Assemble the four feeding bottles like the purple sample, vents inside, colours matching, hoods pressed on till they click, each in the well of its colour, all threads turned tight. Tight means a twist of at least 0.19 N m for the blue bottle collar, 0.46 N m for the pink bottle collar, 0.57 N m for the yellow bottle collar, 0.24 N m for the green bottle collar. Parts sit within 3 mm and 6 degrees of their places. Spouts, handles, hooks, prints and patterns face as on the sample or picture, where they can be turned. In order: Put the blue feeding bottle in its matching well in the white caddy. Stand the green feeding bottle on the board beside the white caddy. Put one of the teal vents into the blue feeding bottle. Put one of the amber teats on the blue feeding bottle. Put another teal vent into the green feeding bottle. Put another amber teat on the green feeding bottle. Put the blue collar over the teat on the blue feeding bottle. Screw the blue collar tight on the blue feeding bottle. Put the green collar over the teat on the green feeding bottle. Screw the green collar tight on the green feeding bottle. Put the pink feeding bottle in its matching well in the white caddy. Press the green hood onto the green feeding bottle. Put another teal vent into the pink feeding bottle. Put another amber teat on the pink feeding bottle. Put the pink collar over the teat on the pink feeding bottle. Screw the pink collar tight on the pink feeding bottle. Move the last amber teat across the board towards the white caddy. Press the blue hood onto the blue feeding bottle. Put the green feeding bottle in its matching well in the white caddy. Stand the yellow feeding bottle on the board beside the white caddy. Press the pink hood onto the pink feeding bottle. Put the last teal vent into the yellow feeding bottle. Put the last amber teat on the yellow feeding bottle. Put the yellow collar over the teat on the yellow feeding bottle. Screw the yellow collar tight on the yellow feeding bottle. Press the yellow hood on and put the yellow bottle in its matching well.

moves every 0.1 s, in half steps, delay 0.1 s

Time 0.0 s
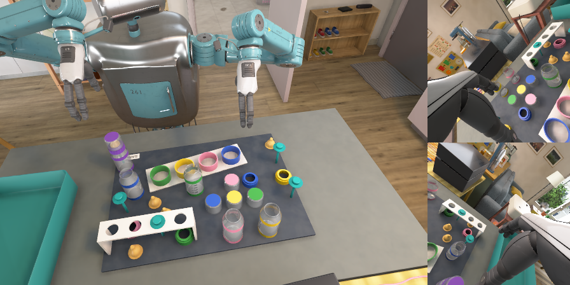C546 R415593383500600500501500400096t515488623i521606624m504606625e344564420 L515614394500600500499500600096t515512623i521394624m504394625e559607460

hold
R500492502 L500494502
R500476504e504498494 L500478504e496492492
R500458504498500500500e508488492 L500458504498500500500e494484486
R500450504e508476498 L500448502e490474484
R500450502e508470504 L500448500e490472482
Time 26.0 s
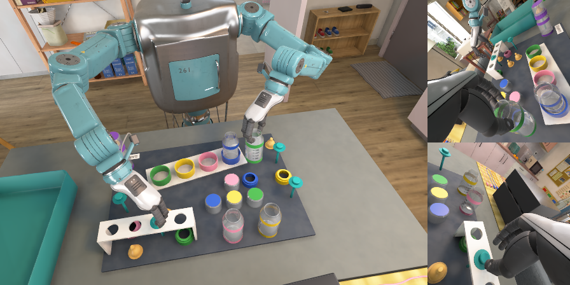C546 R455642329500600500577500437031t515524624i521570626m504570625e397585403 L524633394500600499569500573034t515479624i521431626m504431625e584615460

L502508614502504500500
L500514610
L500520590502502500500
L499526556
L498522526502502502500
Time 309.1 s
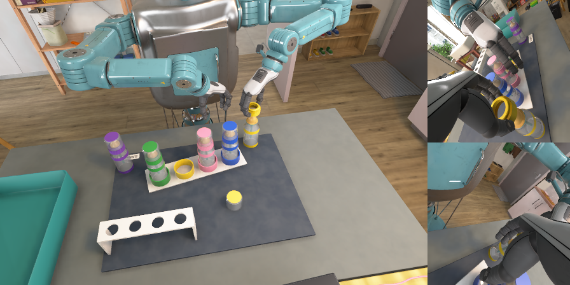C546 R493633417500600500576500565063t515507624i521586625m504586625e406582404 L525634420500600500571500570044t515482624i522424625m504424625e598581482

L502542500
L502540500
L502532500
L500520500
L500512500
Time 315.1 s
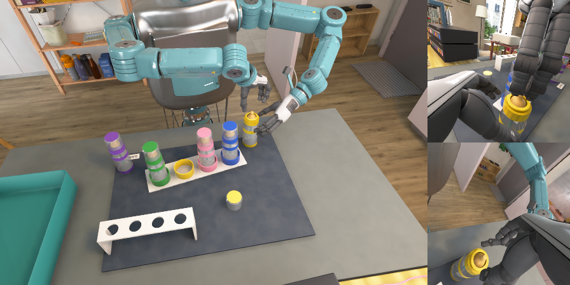C546 R525629421500600499576501565063t515507624i521586625m504586625e439580408 L532649418421560516520501598078t515499625i521407626m504407626e601602497

L474534502507498536500
L466534505507500538500e480570496
L466532507507500536500e476574500
L464530507507498532500e474570502
L460526507504500526500e474562502
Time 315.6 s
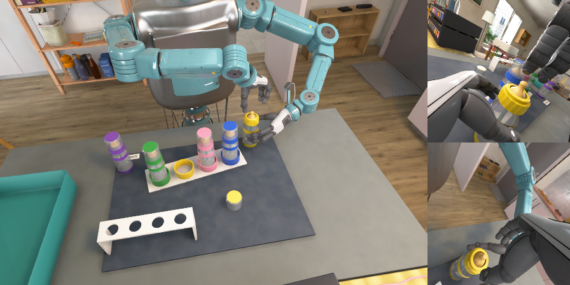C546 R526630421500600499576500565063t515507624i521586625m504586625e439580408 L524657419407531518519500598078t515499625i521407626m504407626e596619496

L460522507504500520500e474554502
L464518507502500516500e476546504
L474512504502500510500e482532504
L488506502
L498502500500500502500
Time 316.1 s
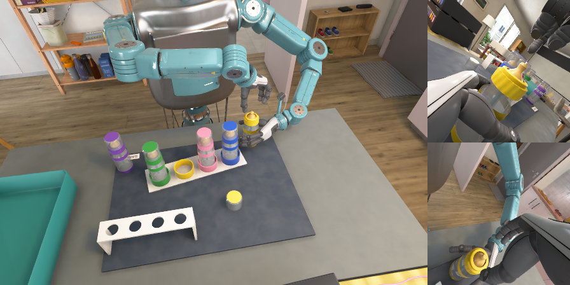C546 R526630421500600499576500565063t515507624i521586625m504586625e439580408 L515661421403516519519500598078t515499625i521407626m504407626e591629497

hold
hold
R498510500 L498500502i500502500m500502500
R498522502502500500500 L496500502t500497500i500504500m500505500
R498538500
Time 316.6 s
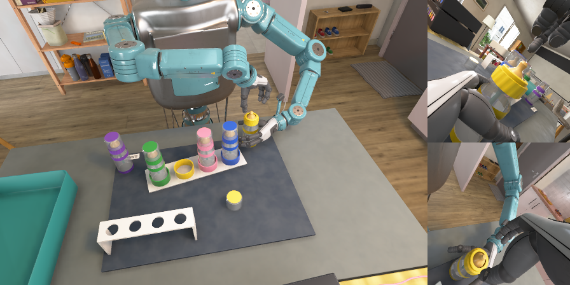C546 R525631421500600499576500565063t515507624i521586625m504586625e438582408 L515661421403515519519500598077t515499625i521408626m504408626e591629497

R498550500 Li500504500m500505500
R498552500 Lt500497500i500504500m500505500
R500548500 Li500504500m500505500
R500536500e504514500 Lt500497500i500504500m500505500
R500524500 Lt500497500i500504500m500505500
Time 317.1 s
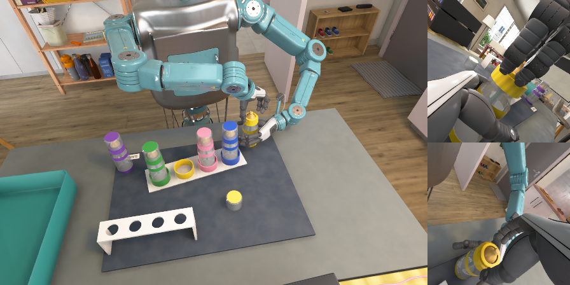C546 R525643421500600500576500565063t515507624i521586625m504586625e438588408 L515661421403516519519500598065t515495625i521414626m504416626e591629497

R500512500 Li500504500m500505500
Lt500497500i500504500m500506500
Lt500497500i500505500m500506500
Lt500496500i500505500m500506500
Li500505500m500506500
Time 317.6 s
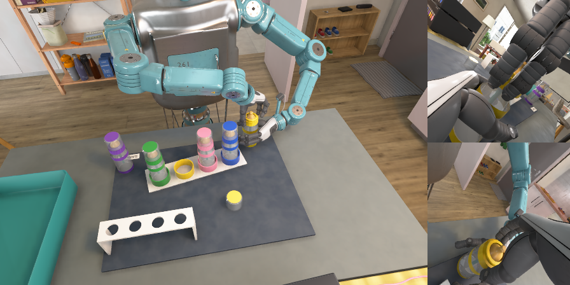C546 R525645421500600500576500565063t515507624i521586625m504586625e438589408 L515661421403516519519500598054t515491625i521421626m504424626e591629497

Lt500496500i500506500m500506500
Lt500496500i500506500m500506500
Lt500495500i500506500m500506500
Lt500495500i500506500m500506500
Lt500495500i500506500m500506500
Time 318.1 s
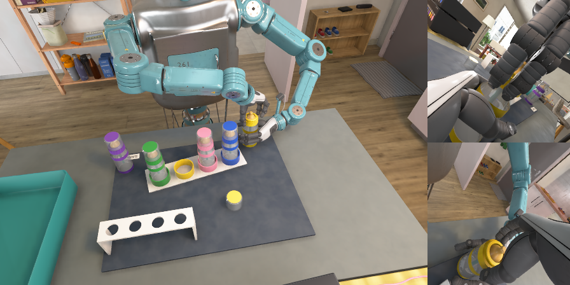C546 R525645421500600500576500565063t515507624i521586625m504586625e438589408 L515661421403516519519500598040t515486625i521429626m504433626e591629497

Lt500499500i500506500m500506500
Li500506500m500506500
Rt500503500i500498500m500498500 Li500501500m500506500
Rt500505500i500495500m500495500 Lm500506500
Rt500505500 Lm500506500
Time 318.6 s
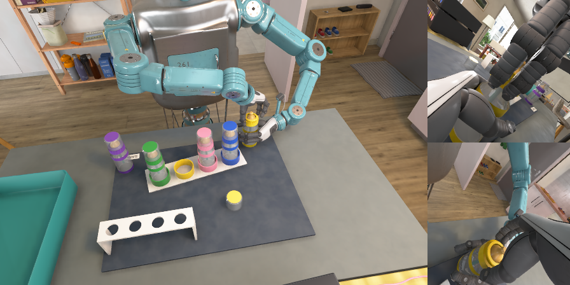C546 R525645421500600500576500565061t515509624i521585625m504585625e438589408 L515661421403516519519500598031t515485625i521436626m504442626e591629497

Rt501500500i500495500m500495500 Lm500506500
Rt500499500i500495500m500495500 Lt501482497i500511497m500505497
Ri500495500m500495500 Lt503465490i499522492m500508494
Ri500495500m500495500 Lt505453481i499530486m501512491
Ri500495500m500495500 Lt504461483i499524488m501509494
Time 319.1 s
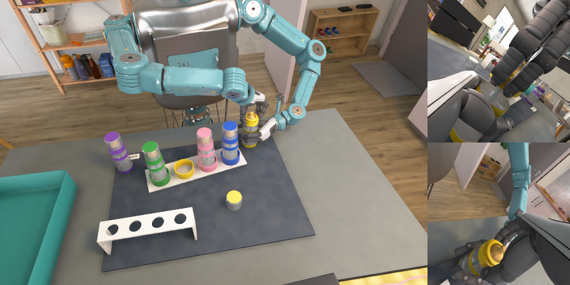C546 R525645421500600500576500565052t515510624i521577625m504577625e438589408 L515661421403515519519500598011t516473622i521443623m504452622e591629497

Ri500495500m500495500 Lt504467487i499519492m501506497
Ri500495500m500495500 Lt503470488i500516494
R500500500t500505500i500497500m500499500 Li499515494
Rt501521497i499488497m500495498
Rt503536493i499480494m500491497
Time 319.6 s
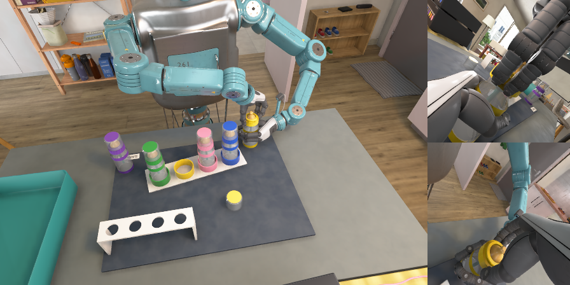C546 R525645421500600500576500565047t515510624i521572626m504572625e438589408 L515661421403516519519500598005t515470621i522446621m504455620e591629497

Rt503540489i499475491m500487495 Lt505467487i496515494
R500500498500504500500t503540489i499472491m500484495
R500500498500534500500m501484495
R502500498500570500500t502539489e472434494
R500500498500580500500
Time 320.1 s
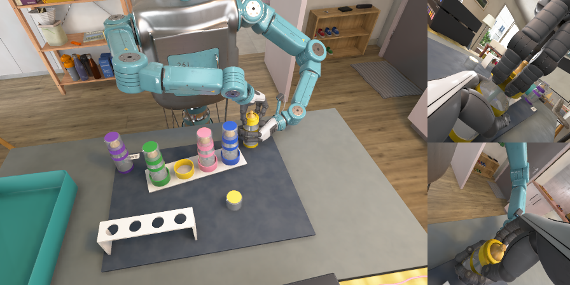C546 R525645421500600500585500552043t515514624i522572625m504572625e435583407 L515661421403515519519499598005t515470621i526447621m504455620e591629497

R500502498500570498500e502402518
R500502498500562500500
R500502496500558500500e527416538 Lt507467486i493516493
R500502498500556500500e523448530
R498502500500554500500t505540488e512484512
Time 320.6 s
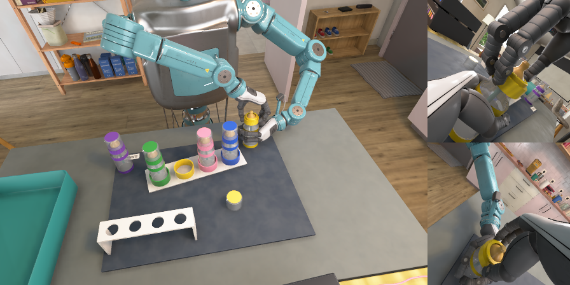C546 R526645421500600500600500495043t514513624i523571625m504571625e439561414 L515661421403515519520500598005t515470621i525447621m504455620e591629497

R498502500502554502500e502516494
R500502500502560500500e504540484 Lt506468487m501505497
R502504498500578500500e516568484
R502504498500596502500e532588489
R500502500500604502500e550602503
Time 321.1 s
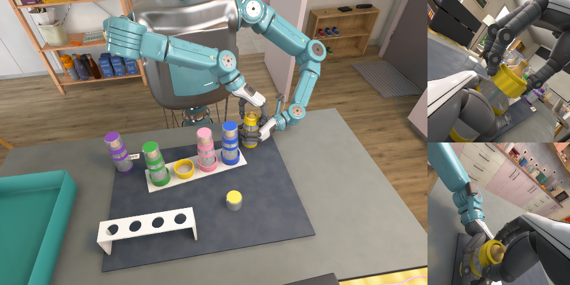C546 R526645420501600500580499441043t514513624i523571625m504572625e442574411 L515661421403515519519500598004t517470621i525447621m507455620e591629497

R498502500500606500500e562612519 Lt505467487i495516493m498503499
R498504500502608500500e573598537
R498506502502598502500
R498502506502560502500t507540488 Lm500505497
R500502506502522502500
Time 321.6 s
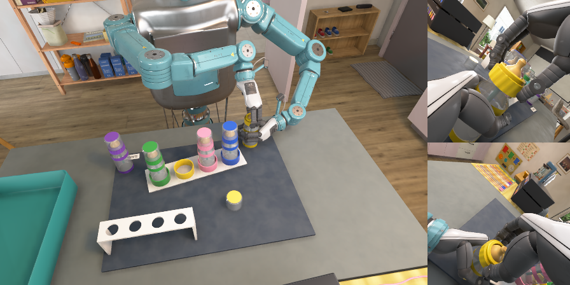C546 R525646419501600499504499400043t513513624i522571625m504572625e457592418 L515661421403515519519500598005t517471621i522447621m504455620e591629497

hold
Li498515494m502505497
Rt507538489i498474491m500485495
Rt503519497i499487497m500493498
Rt499500500i500499500m501500500
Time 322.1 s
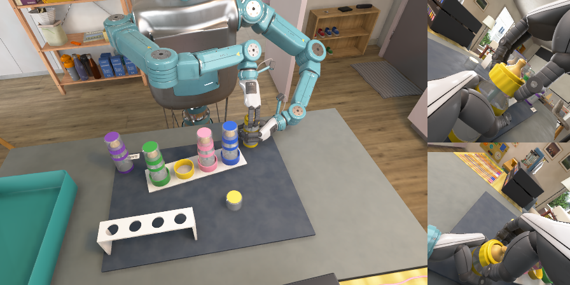C546 R525646419500600499500499400043t515513624i522571625m504572625e457592418 L515661421403515518519500598005t517471621i521447621m504456619e591630497

Rt499499500i500501500m501501500
Rt500499500i500501500m500501500
Rt501499500i500501500m500502500 Lt503467487i499515494
Rt501497500i500502500m500502500
Rt501495500i499510500m500509500
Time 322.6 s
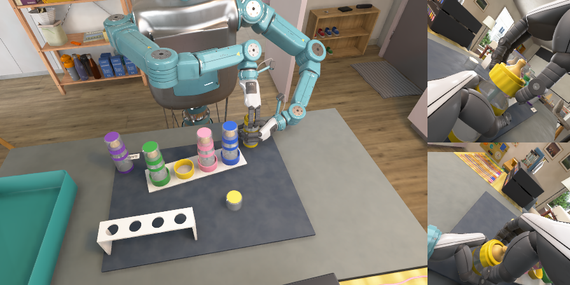C546 R525646419500600499500499400049t514511624i523575626m504576626e457592418 L515661421403515518519501598004t517470621i518447621m504456619e591629497

Rt501497500i499512499m500511499 Li503514495
Rt501499500i498510499m500510499
Rt501501500i499503499m500503499
R500500500500472500500i500499500m500499500 Lt503467487i499516494
R500500500500430500500t500501500i500498500e447504463
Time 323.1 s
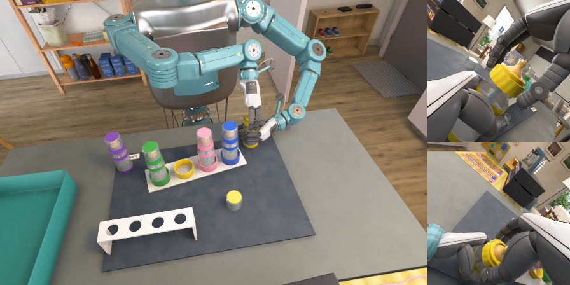C546 R526646420500600500502500400063t515508624i521586625m504587625e456592417 L515661421403515519519500598004t516470621i521446621m504456619e591629497

R498500500500400500500t500501500e423512451
R498500500500390500500m500499500
R500500502500390500500
R500498502502390500500
R500498500502394500500e438496477
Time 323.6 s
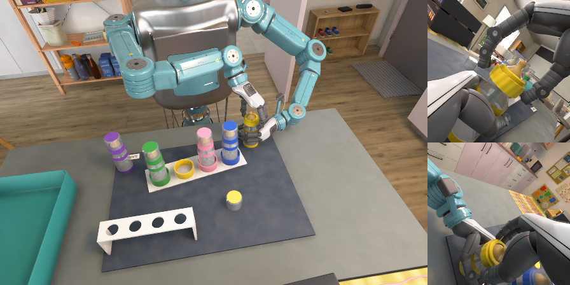C546 R525646420499600500579500439061t515509624i521585625m504585625e436594407 L515661421403515519519500598005t515470621i521446622m504456619e591629497

R500498498502400498500
R500500500502406498500
R500500500502410498500
R498500498500412500500
R498500498500408500500
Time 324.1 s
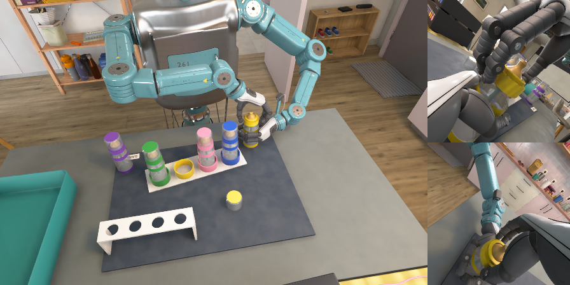C546 R525646420500600500598500521061t515509624i521585625m504585625e431597406 L515661421403516519519500598005t516470621i521446622m504456619e591629497

R498500500500402500500
R498500502500396498500e575508531
R498500502500392498500
R500498500500414498500
R500500500500456500500
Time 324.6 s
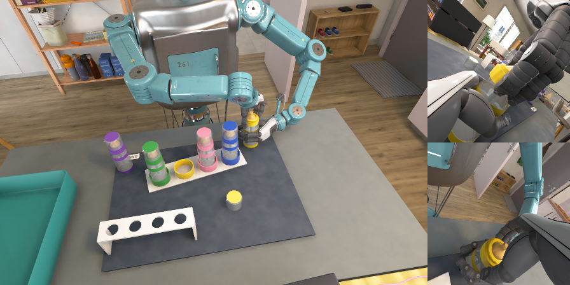C546 R524646421500600501544499590061t515509624i521585625m504585625e450599414 L515661421403516519519500598005t515470621i521446622m504456619e591629497

hold
hold
R500500500498500500500
Li499517492
hold
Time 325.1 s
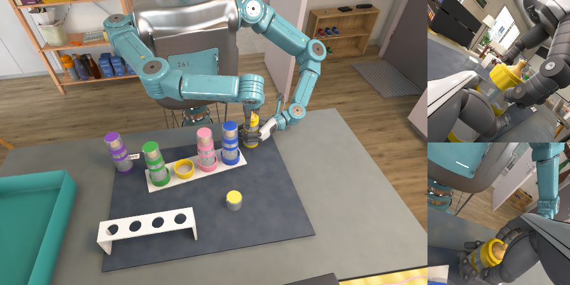C546 R524646421500600500534500594061t515509624i521585625m504585625e452599415 L515661421403516519519500598005t516470621i521446622m504456619e591629497

hold
Li501514495
Rt500505500i500494500m500495500
hold
Rt500505500i500494500m500495500 Lt503467487i498516493
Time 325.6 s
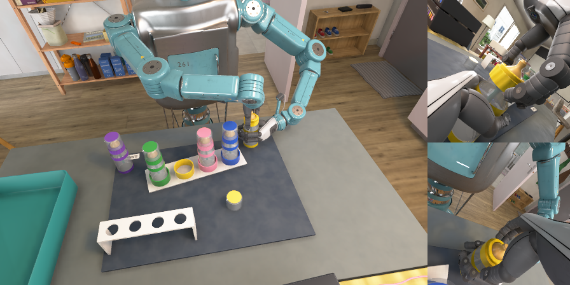C546 R524646421500600500534500594056t515511624i521582625m504582625e452599415 L515661421403516519519500598004t515470621i523447621m504456619e591629497

Rt500504500i500495500m500495500
Rt500504500i500495500m500495500
Rt500499500i500495500m500495500 Li501514495
Ri500501500m500495500
Rt501508500i500496500m500498500
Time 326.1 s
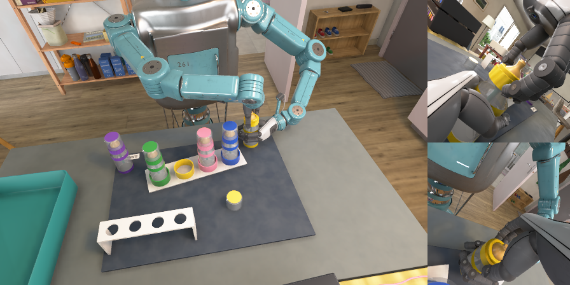C546 R524646420500600500534500594048t515513624i521576625m504576625e452599415 L515661421403516519519500598004t515470620i519447621m504456619e591629497

Rt502524496i500487498m500495498 Li500516494
Rt503538490i499478495m500490497
R502500498500524500500t503539488i499476493m500487496e474488482
R502502498500566500500t503539487i499473492m500485495e431480457
R500502498500596500500e407488452
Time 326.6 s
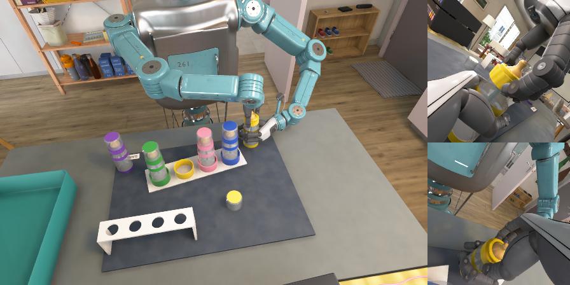C546 R525646420500600500545500589043t515517624i521576625m504576625e446597411 L515661421403515519519500598004t515470620i522446622m504456619e591629497

R500500498500604500500
R502500498500600500500m501485496
R502500498500590498500
R502500498500584498500 Li498517492
R500502498500582500500e490476496
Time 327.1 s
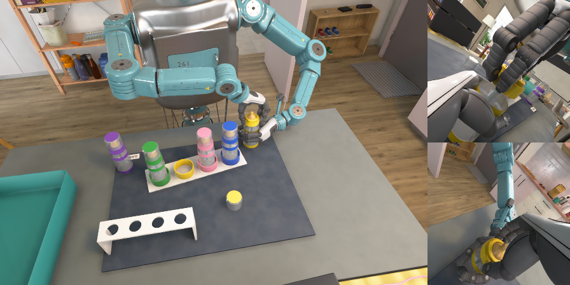C546 R525646420500600500597500524043t515517624i522575625m504575625e431588405 L515661421403515519519500598004t515470620i522446622m504456619e591629497

R500502498500584500500e502522500
R502500498502590500500 Lt505467487i500514494
R502500498500600502500
R502500498500608502500e562516523
R502500496500612500500e573536531
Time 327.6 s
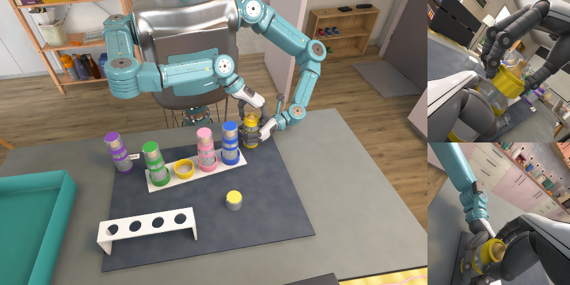C546 R525646420500600500584500446043t515516624i522574625m504575625e438592408 L515661421403515519519500598004t516470620i524448620m504456619e591629497

R500502494500612500500
R498502494500612502500e587512548 Li496514494
R498500496500604504500i498476493m500487496
R498500498500566502500
R498500500500526502500
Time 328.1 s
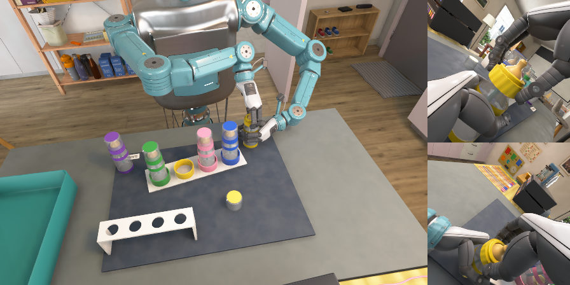C546 R525646420500600500505500400043t515515624i521574625m504574625e456597418 L515661421403515520520499598004t516470620i521448620m504456619e591629497

Li499514495
hold
hold
Rt502522496i500487498m500493498
Rt500499500i500499500m500499500
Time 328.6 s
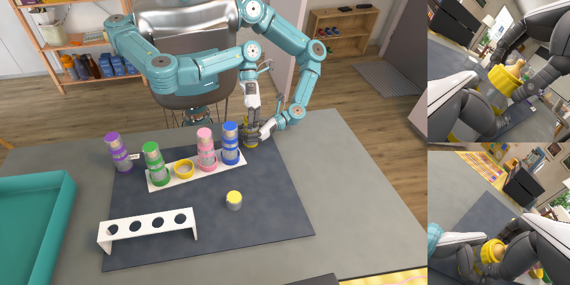C546 R525646420500600500500500400044t515516624i521574625m504574625e457597418 L515661421403516519519500598004t516470620i517446621m504456619e591629497

Ri500501500m500501500
Rt500499500i499501500m500501500
Rt500499500i500502500m500502500 Lt503467487i502514495
Rt500498500i500502500m500503500
Rt501493500i500509500m500508500
Rt501495500i500510500
